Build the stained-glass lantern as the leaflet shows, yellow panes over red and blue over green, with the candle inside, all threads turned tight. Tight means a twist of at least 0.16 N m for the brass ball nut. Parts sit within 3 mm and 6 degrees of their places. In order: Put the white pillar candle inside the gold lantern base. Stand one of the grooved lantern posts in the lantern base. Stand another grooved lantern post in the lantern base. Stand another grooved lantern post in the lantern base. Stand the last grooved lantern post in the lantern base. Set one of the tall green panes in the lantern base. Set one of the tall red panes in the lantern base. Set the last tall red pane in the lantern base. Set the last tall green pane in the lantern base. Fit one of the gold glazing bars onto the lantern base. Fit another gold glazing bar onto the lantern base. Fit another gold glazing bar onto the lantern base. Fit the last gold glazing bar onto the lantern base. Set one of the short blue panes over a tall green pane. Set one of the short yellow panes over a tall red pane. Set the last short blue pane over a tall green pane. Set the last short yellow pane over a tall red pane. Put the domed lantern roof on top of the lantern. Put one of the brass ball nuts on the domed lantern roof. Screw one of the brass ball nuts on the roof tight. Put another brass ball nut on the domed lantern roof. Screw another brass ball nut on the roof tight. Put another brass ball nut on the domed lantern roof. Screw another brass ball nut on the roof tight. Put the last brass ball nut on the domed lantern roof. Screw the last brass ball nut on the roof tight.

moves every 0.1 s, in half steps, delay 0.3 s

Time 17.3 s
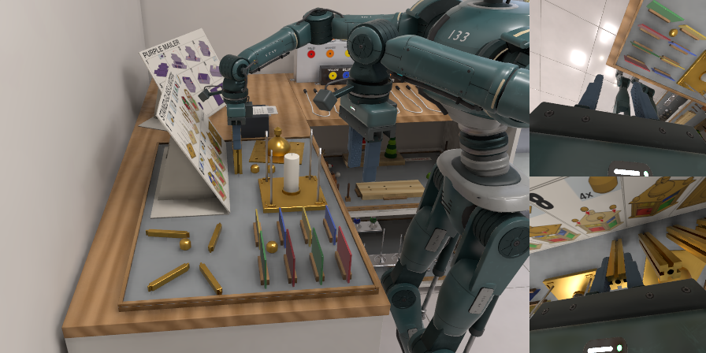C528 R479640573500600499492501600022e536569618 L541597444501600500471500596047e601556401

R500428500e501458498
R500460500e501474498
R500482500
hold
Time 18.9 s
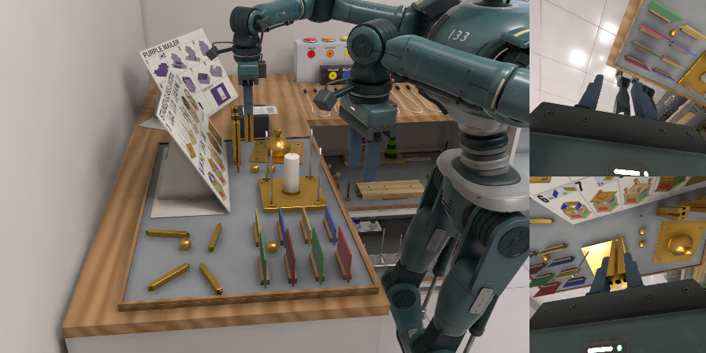C528 R489607550500600500492500600022e535553609 L541597444501600500471500596047e601556401

R532476433
R519504456
R509528479
R502536494
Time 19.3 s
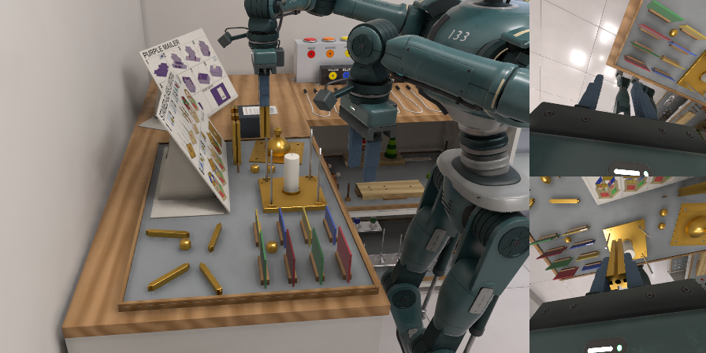C528 R499594529500600500491500600022e534546594 L541597444501600500471500596047e601556401

R500526500
hold
hold
hold
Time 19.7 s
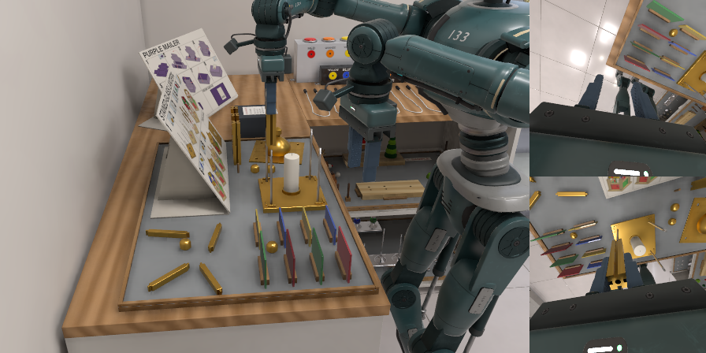C528 R501598523500600500490500600022e534547590 L541597444501600500471500596047e601556401

hold
R500502500
R501504498
R501506498
R500508500
R500510500
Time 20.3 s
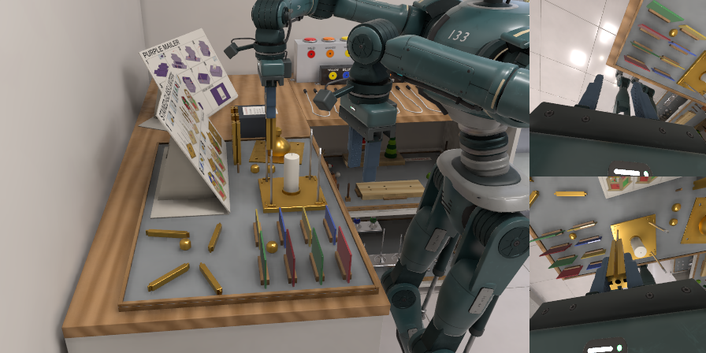C528 R501600523500600499490500600022e534548590 L541597444501600500471500596047e601556401

R500508500
hold
hold
hold
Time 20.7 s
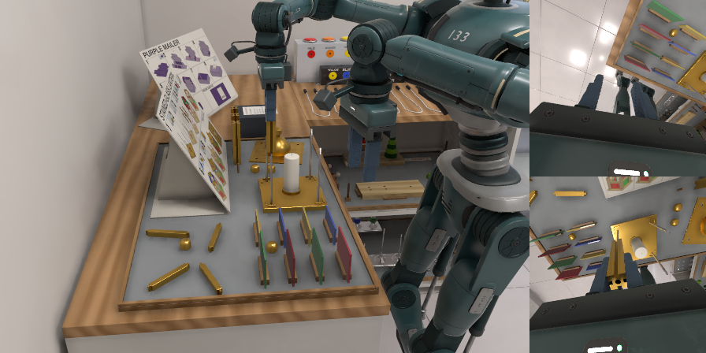C528 R501602523500600499490500600022e533549590 L541597444501600500471500596047e601556401

hold
R500516500
R500538500
R500566500
R499584502
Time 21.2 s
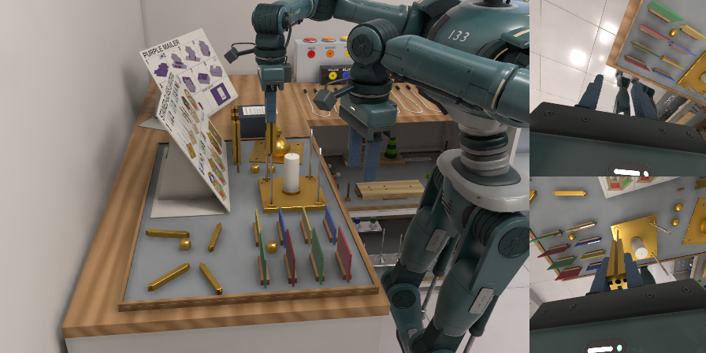C528 R501603523500600499490500600022e533549590 L541597444501600500471500596047e601556401

R499594502
R499594502
R499586502
R499574502503500500500
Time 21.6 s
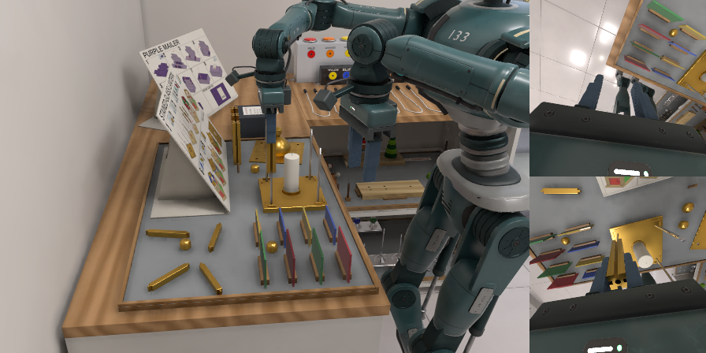C528 R501620523500600499490501600022e532558590 L541597444501600500471500596047e601556401

R499552502
R499532502
R499514502
R499504502
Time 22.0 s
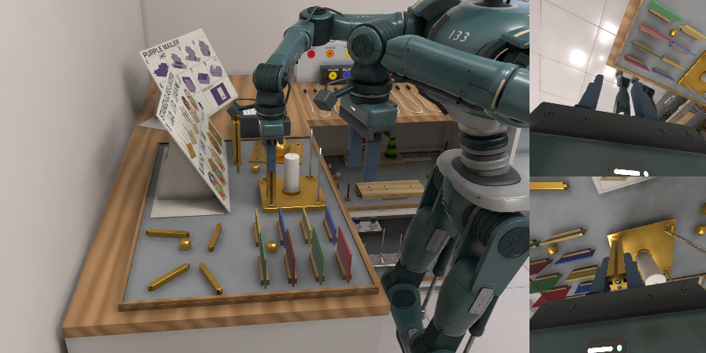C528 R501636523500600500490500600022e531566589 L541597444501600500471500596047e601556401

hold
hold
R499502502500500500516
hold
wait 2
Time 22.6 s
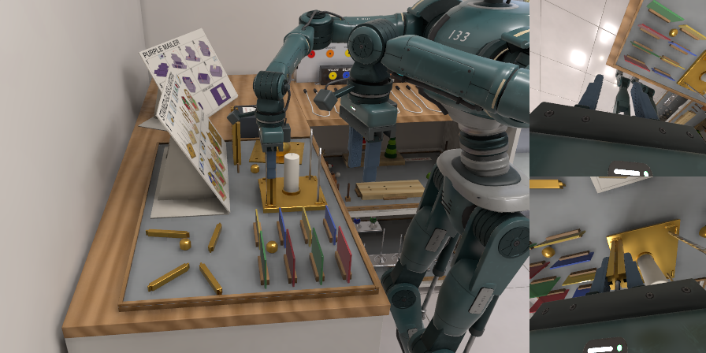C528 R501637523500600500491500600022e531567589 L541597444501600500471500596047e601556401

R501490498
R501474498
R500446500
R499414502e504448508
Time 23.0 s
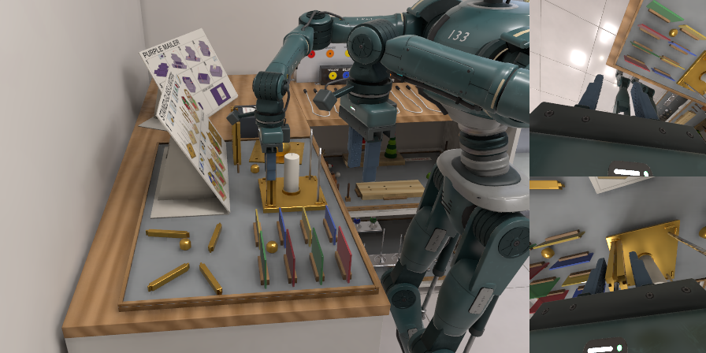C528 R501638523500600500491500600038e531567589 L541597444501600500471500596047e601556401

R495398513
R488402534
R476430563
R464462591
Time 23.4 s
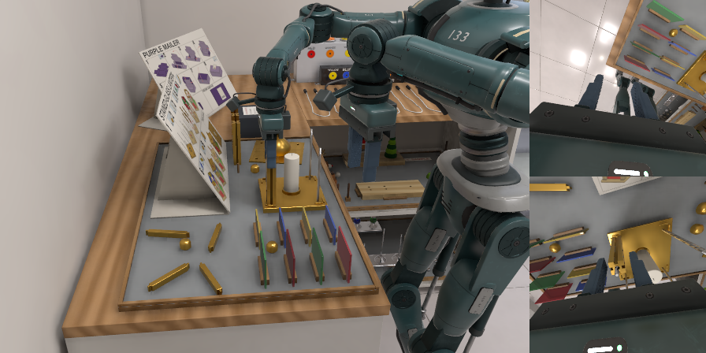C528 R501624523499600500490500600038e532558591 L541597444501600500471500596047e601556401

R457490611
R456508618
R455518619
R455520619
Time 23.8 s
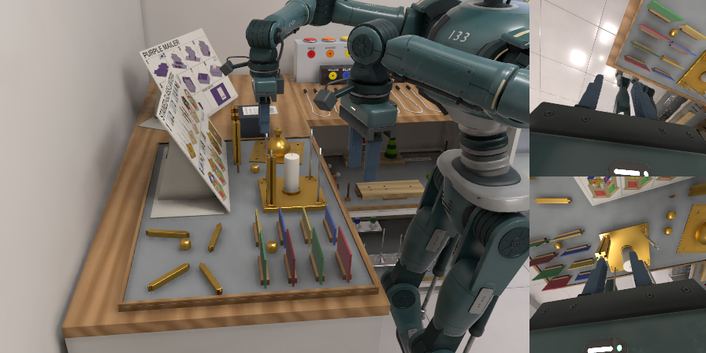C528 R495611539500600500490500600038e534554605 L541597444501600500471500596047e601556401

R455518619e522508560
R455516619
R459518610
R467526591
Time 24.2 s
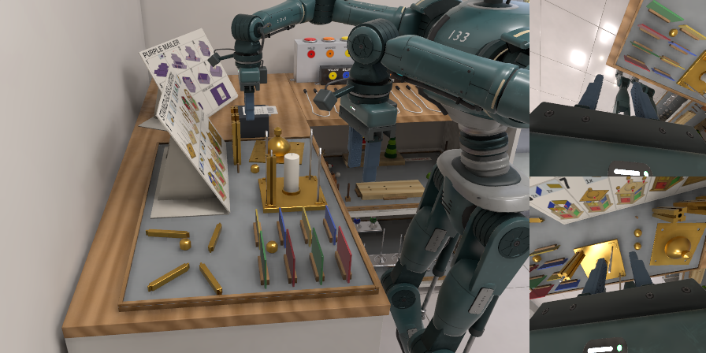C528 R486614564500600500490500600038e538557619 L541597444501600500471500596047e601556401

R476532563
R487534533
R494528511
R499514502
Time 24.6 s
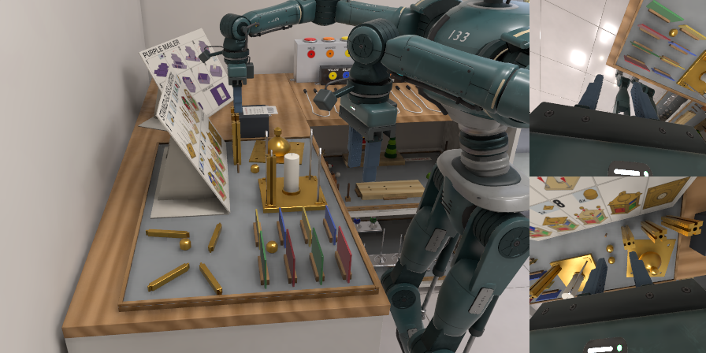C528 R479618584500600500490500600038e540559625 L541597444501600500471500596047e601556401

hold
R501500498
hold
hold
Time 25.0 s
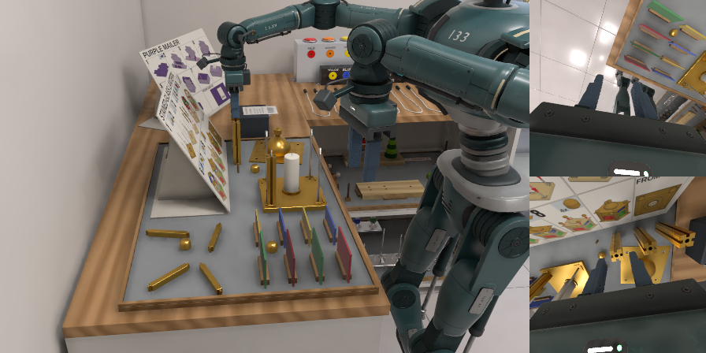C528 R477624588500600500490500600038e541562626 L541597444501600500471500596047e601556401

R500512500
R501526498500502500500
R501540498
R500548497
R500554500
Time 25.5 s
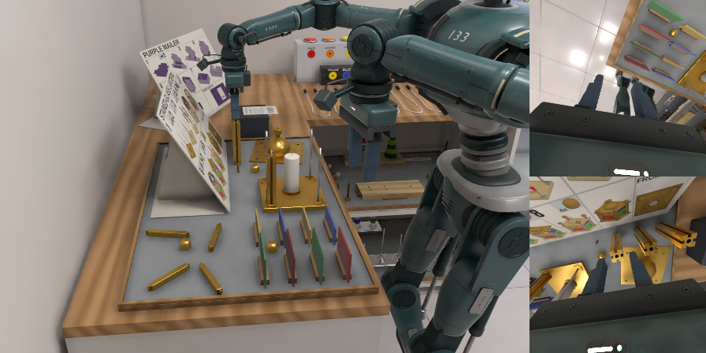C528 R477626588500600500491500600038e541563626 L541597444501600500471500596047e601556401

R500552500
R500542500
R500530500
R500518500
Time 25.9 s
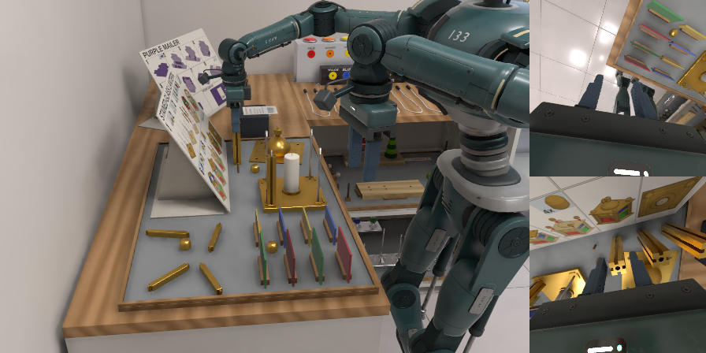C528 R477637588500600500491500600038e540568625 L541597444501600500471500596047e601556401

hold
R500500500
hold
R500500500500500500462
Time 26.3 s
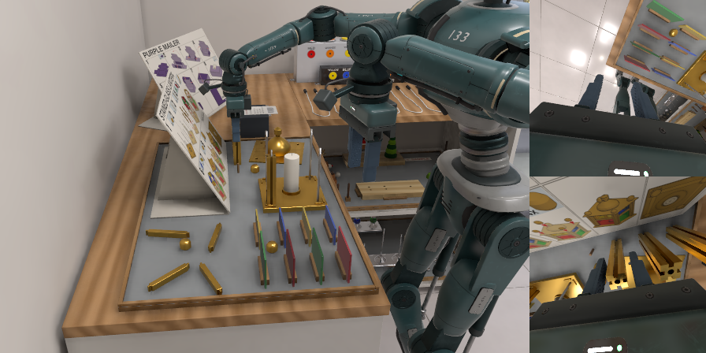C528 R477641588500600500491500600038e540570625 L541597444501600500471500596047e601556401

hold
hold
hold
hold
hold
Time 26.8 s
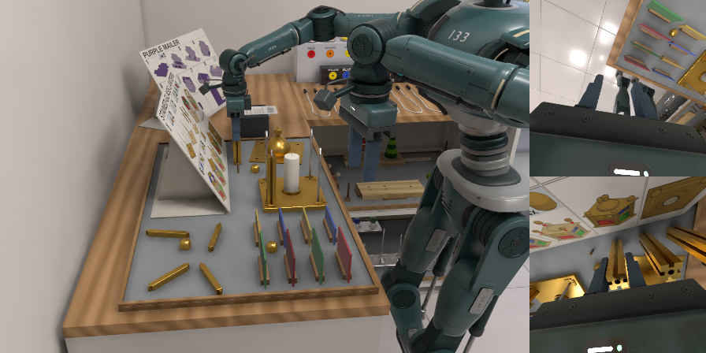C528 R477641588500600500491500600022e540570625 L541597444501600500471500596047e601556401

R500496500
R500482500
R500460500
R500426500e505458507
R499406502
R500416500
